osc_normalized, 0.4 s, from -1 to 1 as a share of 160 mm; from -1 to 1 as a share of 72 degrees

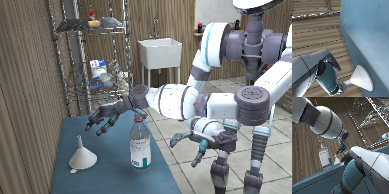R 546 -161 -11, 93 -24 -28, -4 -82 57, 102, tips 21 -3 153, 30 119 155, 6 119 154. L 736 -497 118, 91 -9 -41, 10 100 0, 29, tips 22 -24 153, 22 -92 155, 9 -54 92. Camera 1364 171 638, -78 -49 -39, -52 85 -4

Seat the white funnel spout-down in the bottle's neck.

[0.000, 0.000, 0.000, 0.000, 0.000, 0.000, -0.72, 0.000, 0.000, 0.000, 0.000, 0.000, 0.000, 0.000, 0.000, 0.000, 0.024, -0.002, -0.006, 0.000, 0.000, 0.000, 0.52, 0.000, 0.000, 0.000, 0.000, 0.000, 0.000, 0.000, 0.000, 0.000]
